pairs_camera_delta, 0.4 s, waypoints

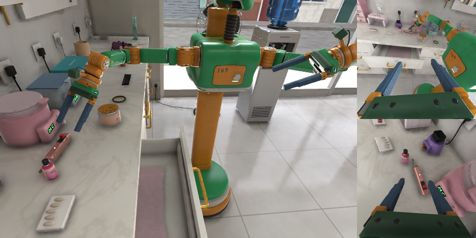R -358 15 652, -39 92 -8, -90 -36 24, 66. L 323 -131 624, -92 30 26, -6 -76 65, 80. Camera 1287, 4 -83 -56

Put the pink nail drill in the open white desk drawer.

R: position x=-15 y=+26 z=-3 rotation rx=+0.0 ry=+0.1 rz=+1.2 | L: position x=+0 y=+0 z=+0 rotation rx=+0.0 ry=+0.1 rz=+0.1
